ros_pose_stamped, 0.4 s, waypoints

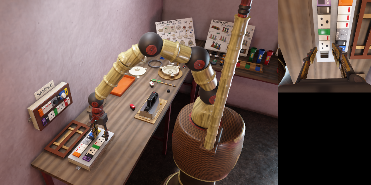R 570 275 81, 1 0 -100, 100 4 1, 58. Base. Camera -47 1026 1122, 35 -72 -61, -90 -44 0
pose: {position: {x: 0.5705, y: 0.2750, z: 0.0809}, orientation: {x: 0.694, y: 0.720, z: 0.002, w: 0.004}}
gripper: {position: 0.0581}
base: {forward: 0.0000, left: 0.0000, turn_left: 0.000}

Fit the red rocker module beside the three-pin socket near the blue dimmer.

pose: {position: {x: 0.5670, y: 0.1928, z: 0.1026}, orientation: {x: 0.464, y: 0.886, z: -0.001, w: 0.001}}
base: {forward: -0.0001, left: 0.0004, turn_left: 0.000}
